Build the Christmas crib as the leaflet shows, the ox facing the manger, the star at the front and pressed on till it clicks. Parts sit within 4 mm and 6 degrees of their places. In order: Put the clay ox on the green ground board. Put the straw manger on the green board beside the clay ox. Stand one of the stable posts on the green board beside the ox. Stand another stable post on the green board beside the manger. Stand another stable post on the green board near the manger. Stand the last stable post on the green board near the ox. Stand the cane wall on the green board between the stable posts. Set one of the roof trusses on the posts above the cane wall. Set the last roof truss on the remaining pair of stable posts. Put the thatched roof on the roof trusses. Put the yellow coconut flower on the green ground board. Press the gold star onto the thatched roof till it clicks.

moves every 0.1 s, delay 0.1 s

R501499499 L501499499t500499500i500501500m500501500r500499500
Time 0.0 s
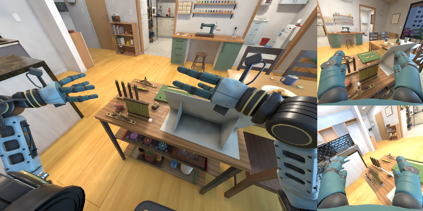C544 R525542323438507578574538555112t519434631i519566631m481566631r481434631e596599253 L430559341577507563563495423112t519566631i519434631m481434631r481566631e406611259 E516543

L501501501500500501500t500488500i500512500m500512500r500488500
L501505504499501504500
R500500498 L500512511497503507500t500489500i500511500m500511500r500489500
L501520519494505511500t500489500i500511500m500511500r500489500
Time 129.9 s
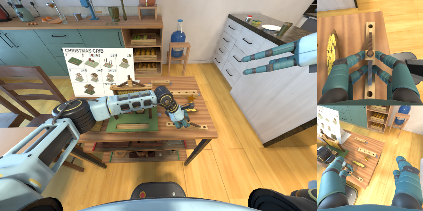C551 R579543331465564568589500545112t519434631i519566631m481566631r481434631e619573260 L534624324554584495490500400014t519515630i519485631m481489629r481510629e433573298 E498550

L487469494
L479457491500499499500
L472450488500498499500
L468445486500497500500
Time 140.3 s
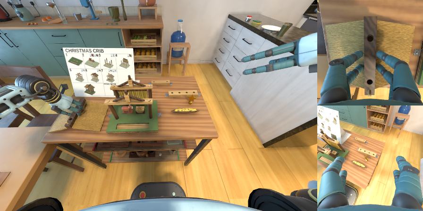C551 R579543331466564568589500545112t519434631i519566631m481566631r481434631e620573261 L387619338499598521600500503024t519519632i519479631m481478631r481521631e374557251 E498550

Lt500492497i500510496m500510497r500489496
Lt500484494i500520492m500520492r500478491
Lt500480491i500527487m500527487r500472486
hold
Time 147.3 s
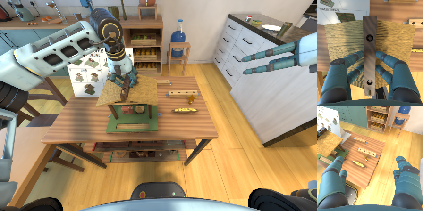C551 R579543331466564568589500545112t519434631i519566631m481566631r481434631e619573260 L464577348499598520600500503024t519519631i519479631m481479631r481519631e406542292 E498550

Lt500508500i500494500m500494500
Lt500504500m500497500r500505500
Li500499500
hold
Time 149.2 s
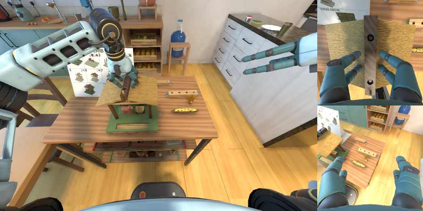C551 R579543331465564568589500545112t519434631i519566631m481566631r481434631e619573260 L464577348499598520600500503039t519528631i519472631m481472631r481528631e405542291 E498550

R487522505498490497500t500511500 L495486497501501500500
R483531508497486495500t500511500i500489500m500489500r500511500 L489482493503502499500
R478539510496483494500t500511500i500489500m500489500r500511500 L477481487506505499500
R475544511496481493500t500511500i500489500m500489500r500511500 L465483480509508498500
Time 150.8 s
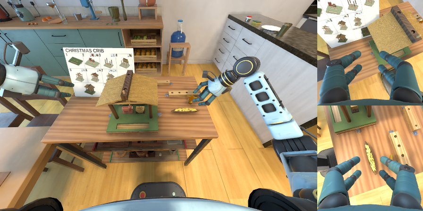C551 R548601346453587514523497597043t519471631i519530631m481530631r481470631e604587276 L414563322524577559593500462039t519528631i519472631m481472631r481528631e372550226 E498550

R482537508498487495500
R487529506499490496500
R493519502
R498511500
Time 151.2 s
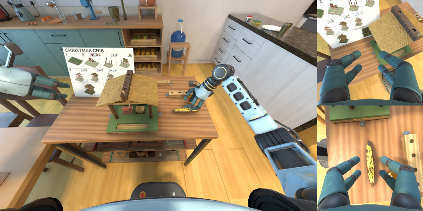C551 R541616349457590502504500600044t519470631i519530631m481530631r481470631e596589282 L412563321524577559592500461039t519528631i519472631m481472631r481528631e373550223 E498550

R500505499
R501502500500500500500
L501500499
hold
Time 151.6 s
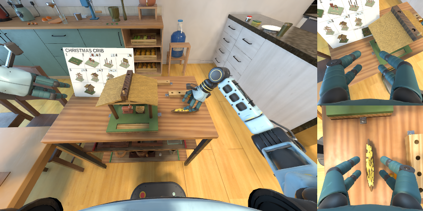C551 R540619349458591501502500600044t519470631i519530631m481530631r481470631e595590282 L412563321524577559592500461039t519528631i519472631m481472631r481528631e372550223 E498550

hold
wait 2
R501499499 L501499499
R502499499 L502499499
hold
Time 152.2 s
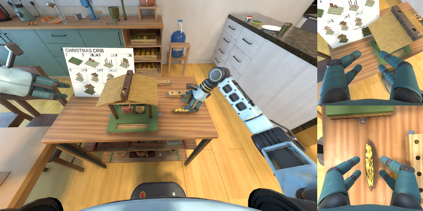C551 R540619349458591501502500600044t519470631i519530631m481530631r481470631e595590282 L413563321524577559592500461039t519528631i519472631m481472631r481528631e373550223 E498550

hold
hold
R500501499500500497500
R500502499500500494500
R499505499500499489500
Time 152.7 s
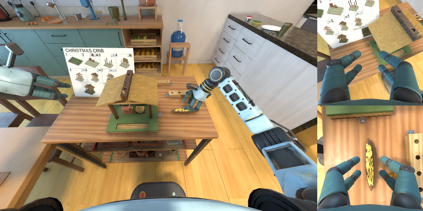C551 R541619349459591501502500600044t519470631i519530631m481530631r481470631e595589282 L413563321524577559592500461039t519528631i519472631m481472631r481528631e372550223 E498550

R499507498500498484500
R498509498500497480500
R498510498500497479500
R499511499501498480500
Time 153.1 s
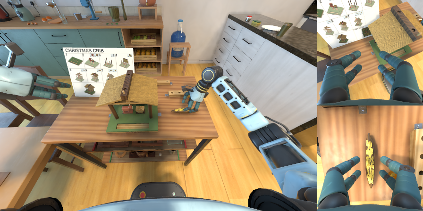C551 R541622349478598500499500600044t519470631i519530631m481530631r481470631e591587287 L413563321524577559592500462039t519528631i519472631m481472631r481528631e372550223 E498550

R499513499501498482500
R499516498501499487500
R500518498500499492500t500506500i500494500m500494500r500506500
R501516499t500501500i500498500m500498500r500502500
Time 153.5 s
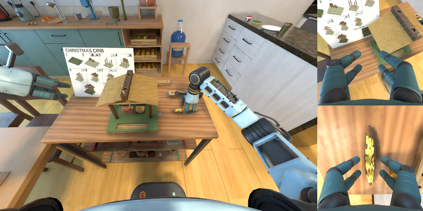C551 R541627349498600500497500600044t519470631i519530631m481530631r481470631e587587289 L413563321524577559592500461039t519528631i519472631m481472631r481528631e373550223 E498550

R501511499t500504500i500493499m500493499r500507499
R501506499t500504500i500495500m500495500r500505500
hold
Rt500504500i500496500m500496500r500504500
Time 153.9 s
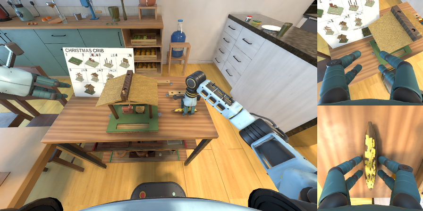C551 R541631349500600500497500600034t519475631i519525631m481525631r481475631e586588289 L413563321524577559592500461039t519528631i519472631m481472631r481528631e373550223 E498550

Rt500504500i500496500m500496500r500504500
Ri500496499m500496499r500504499
Rt500505499i500491498m500492498r500508498
Rt500505498i500490497m500492497r500508497
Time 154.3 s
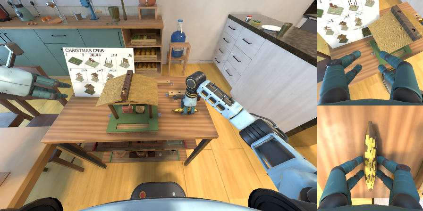C551 R541631349500600500497500600027t519478631i519522631m481521631r481479631e587588289 L413563321524577559592500461039t519528631i519472631m481472631r481528631e373550223 E498550

Rt500507498i500489497m500491498r500509498
hold
hold
hold
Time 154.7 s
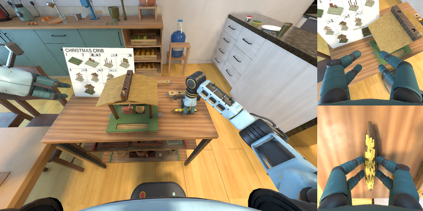C551 R541631349500600500497500600023t519480630i519520631m481519630r481482630e587588289 L413563321524577559592500461039t519528631i519472631m481472631r481528631e373550223 E498550

hold
R500496499
R499492498
R496486492501500500500
R492483483
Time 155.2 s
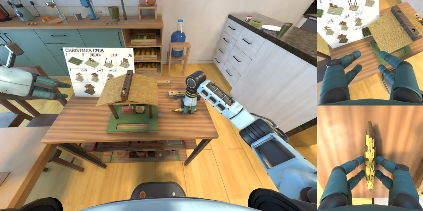C551 R540630349500600500497500600021t519481630i519518630m481518630r481483630e586588289 L413563321524577559592500461039t519528631i519472631m481472631r481528631e373550223 E498550

R486484470502500500500t500504499i500493498m500494498r500505498e512495496
R479487459503500500500i500494498m500495498e517491496
R474491449503500500500t500503499e518489496
R471494443503500500500e513491498
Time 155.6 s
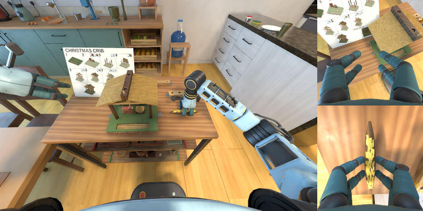C551 R536625340500600503497497600021t519481630i519518630m481517630r481483630e590587287 L413563321524577559592500461039t519528631i519472631m481472631r481528631e373550223 E498550

R470495441503500500500t500504499e508491500
R469496440503500500500e501495502
R468496440502500501500i500493498m500494498r500506498e495493507 Le500502502
R467496442502500501500e489490513
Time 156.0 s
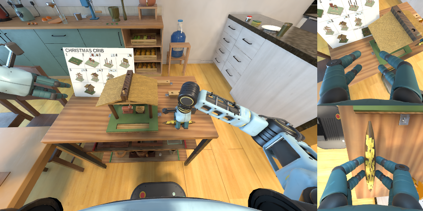C551 R523623318501600509497491600021t519481630i519518630m481518630r481483630e593583288 L413563321524577559592500461039t519528631i519472631m481472631r481528631e373550224 E498550

R463495449502500500500e478487521
R458494457503500500500e466483527
R450493470503500500500e453479531
R444493481503500501500e444477529
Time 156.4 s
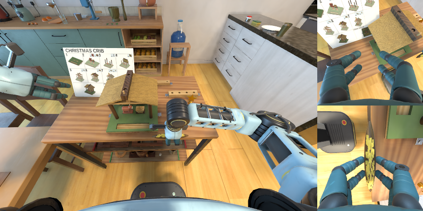C551 R512621302501599512497488599021t519481630i519518630m481517630r481483630e587580294 L413563321524577559592500462039t519528631i519472631m481472631r481528631e372551224 E498550

R440493493503500501500e439481523
R439494503503500501500e438486515
R440497513503500501500
R443500522504500501500
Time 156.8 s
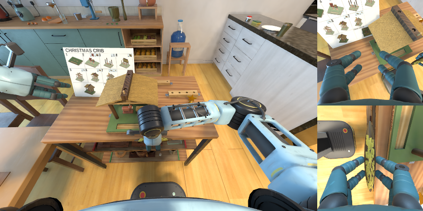C551 R489619299501599517497483599021t519481630i519518630m481517630r481483630e561572303 L413563321524577559592500462039t519528631i519472631m481472631r481528631e373551224 E498550

R448503529504500501500
R454505534
R465506535503500501500
R476507533
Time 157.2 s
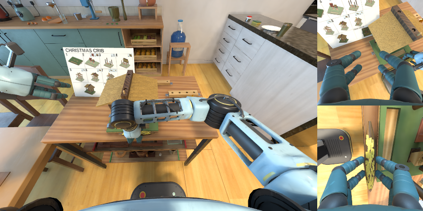C551 R472620308501598519497481598021t519481630i519518630m481517630r481483630e548571302 L413563321524577559592500462039t519528631i519472631m481472631r481528631e373551224 E498550

R488508528
R495507524
R499506517
R500504510
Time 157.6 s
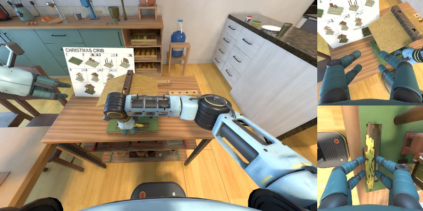C551 R466623319501598521497479598021t519481630i519518630m481517630r481483630e542570301 L413563321524577559592500462039t519528631i519472631m481472631r481528631e373551224 E498550

R501502504
R501500501
hold
hold
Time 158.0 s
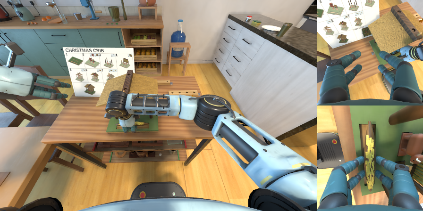C551 R466624321501598521497479598021t519481630i519518630m481517630r481483630e542571301 L413563321524577559592500461039t519528631i519472631m481472631r481528631e373551224 E498550

R501500499501499501500
R502502498
R502503498501499501500
R502504499
R501505500
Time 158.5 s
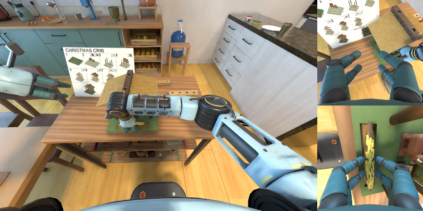C551 R466625321500598522496478597021t519481630i519518630m481517630r481483630e542571301 L413563321524577559592500461039t519528631i519472631m481472631r481528631e373551224 E498550

R501505501
R501499499
hold
hold
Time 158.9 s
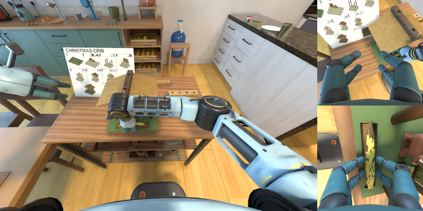C551 R466626321499597522496478597021t519481630i519518630m481517630r481483630e543572301 L413563321524577559592500462039t519528631i519472631m481472631r481528631e373551224 E498550

hold
hold
hold
Rm500495499r500505499
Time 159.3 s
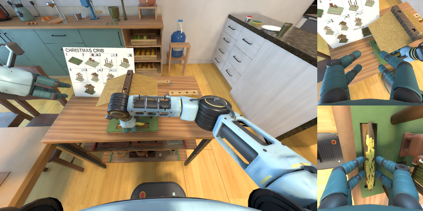C551 R466625321499597522496478597021t519481630i519518630m481517630r481483630e543571301 L413563321524577559592500461039t519528631i519472631m481472631r481528631e373551224 E498550

Rt500502499i500497499m500498499r500502499
Rt500499500i500501500m500501500r500499500
Rt500497500i500503500m500503500r500497500
Rt500495500i500505500m500505500r500495500
Rt500492500i500507500m500508500r500492500
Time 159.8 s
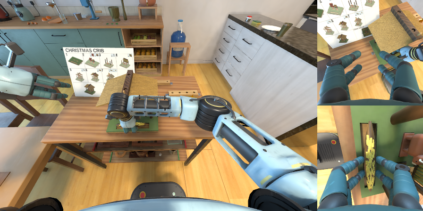C551 R466625321499597522496478597024t519480630i519520631m481519630r481481630e543571301 L413563321524577559592500461039t519528631i519472631m481472631r481528631e373551224 E498550

R501500500t500491501
Rt500492501m500505501r500495501
Rt500493501r500496501
R501500499t500493501r500496501
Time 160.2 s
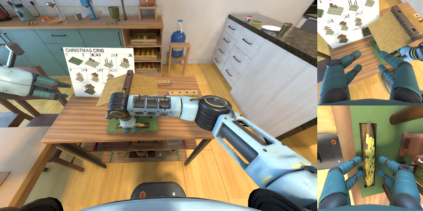C551 R466625322499597522496478597036t519474630i519526631m481526631r481475630e543571301 L413563321524577559592500461039t519528631i519472631m481472631r481528631e373551224 E498550

Rr500496501
R501500498r500496501
hold
Rt500499501i500499500m500498500r500501500
Rt500505499i500493499m500493498r500507499
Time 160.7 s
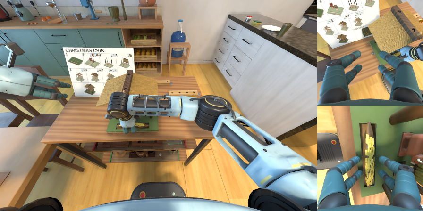C551 R466625321499597522496478597043t519468631i519527631m481528631r481473631e543571301 L413563321524577559592500461039t519528631i519472631m481472631r481528631e373551224 E498550

Rt500509499i500490498m500489498r500510498
Rt500502500i500502500m500502500r500498500
Ri500505501
R501498500t500501500
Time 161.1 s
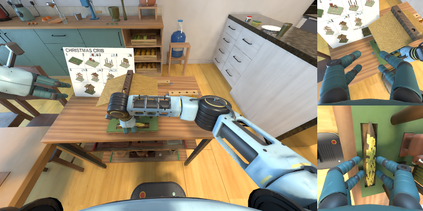C551 R466625321499597522496478597034t519472631i519522630m481522630r481478630e543571301 L413563321524577559592500461039t519528631i519472631m481472631r481528631e373551224 E498550

R501496500
R501493497
R501488494
R504484489
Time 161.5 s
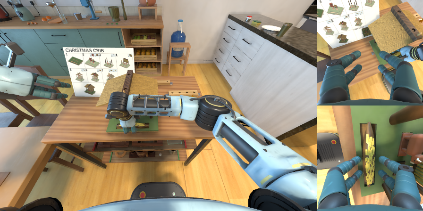C551 R466624321499597522496478597038t519473631i519527631m481527631r481473631e543571301 L413563321524577559592500461039t519528631i519472631m481472631r481528631e373551224 E498550

R510482485500500501500
R519482481499501503500t500505500i500495500m500495500r500504500
R533484479499502505500
R546487478498503506500m500495500r500504500
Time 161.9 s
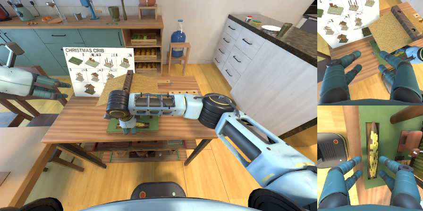C551 R469618317498597522497477597037t519474631i519527631m481527631r481473631e547570302 L413563321525577559592500461039t519528631i519472631m481472631r481528631e373551224 E498550

R556489478498504508500i500497500r500503500e563506499
R562490479497504508500t500505499i500492498m500492498r500508498e570506493
R564490481497505509500t500501500i500499500m500499500r500501500e574504486
R564491486497505508500i500501500m500501500
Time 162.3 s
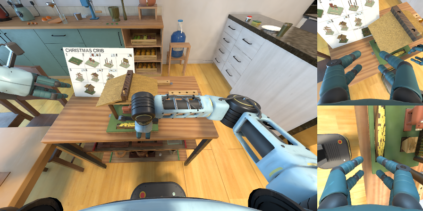C551 R486614309489597521503479598026t519478631i519521631m481521631r481478631e567572302 L413563321525577559592500461039t519528631i519472631m481472631r481528631e373551224 E498550

R561492497497505508500t500498501m500503501r500498501
R558492511497504508500
R553493527497504509500t500499500
R549494539497504509500
